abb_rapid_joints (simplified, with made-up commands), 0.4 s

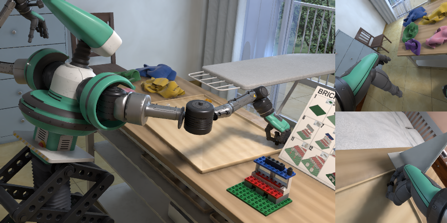R joints 102 60 -82 65 51 -80 74, 655 -549 10, 0 1 -100, 39 -92 0, 3, tips 18 33 106, 19 59 108, 6 43 70, -10 40 62, -21 40 56. L joints 115 132 -32 123 111 -110 21, 196 471 289, -2 0 -100, -90 -43 2, 96, tips 15 12 123, 21 -106 124, 4 -106 125, -13 -107 122, -28 -104 102. Torso joints 113. Base. Camera -658 -1230 719, 66 65 -39, 72 -70 5
T_ROB_R: MoveAbsJ [102.2,59.6,-81.7,64.7,50.9,-80.3,74.4], v10, fine, tool0;
T_ROB_R: g_MoveTo 3.2;
T_ROB_R: Set_thumb [17.6,32.8,106.1];
T_ROB_R: Set_index [18.6,58.6,108.4];
T_ROB_R: Set_middle [6.3,43.4,69.7];
T_ROB_R: Set_ring [-9.7,40.1,61.6];
T_ROB_R: Set_little [-20.9,40.1,55.7];
T_ROB_L: MoveAbsJ [114.9,132.0,-32.1,122.8,110.8,-110.2,21.3], v10, fine, tool0;
T_ROB_L: g_MoveTo 96.0;
T_ROB_L: Set_thumb [15.1,12.0,123.1];
T_ROB_L: Set_index [21.1,-105.7,124.2];
T_ROB_L: Set_middle [4.0,-106.2,125.3];
T_ROB_L: Set_ring [-12.5,-106.9,121.6];
T_ROB_L: Set_little [-28.1,-104.4,102.2];
Set_torso [113.3];
Set_base [0.0,0.0,0.0];

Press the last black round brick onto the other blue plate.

T_ROB_R: MoveAbsJ [102.6,59.6,-81.5,64.8,50.9,-80.8,74.2], v20, fine, tool0;
T_ROB_R: g_MoveTo 0.4;
T_ROB_R: Set_thumb [17.6,35.9,104.1];
T_ROB_R: Set_index [19.4,53.4,105.3];
T_ROB_R: Set_middle [6.3,43.4,65.2];
T_ROB_R: Set_ring [-9.7,40.1,58.7];
T_ROB_R: Set_little [-20.9,40.3,53.3];
Set_base [0.0,0.1,0.0];
